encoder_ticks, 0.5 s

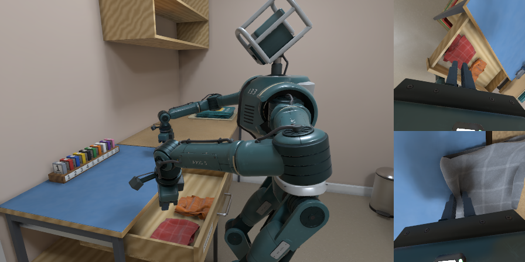R joints 70 49 -82 71 75 -82 -145, 530 -377 814, -2 -10 -99, -20 -97 10, 16. L joints 89 83 -102 117 99 -57 -134, 400 307 903, 19 -39 -90, 26 -87 43, 10. Torso joints 380. Base. Camera 248 928 1303, 8 -96 -27, -100 -8 -2
2843,2604,1115,2855,2902,1111,396,16,3065,2996,889,3375,3178,1397,519,10,380,0,0,2048

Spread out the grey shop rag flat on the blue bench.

2838,2611,1112,2855,2896,1115,390,5,3065,2995,890,3375,3177,1396,522,10,379,0,0,2048
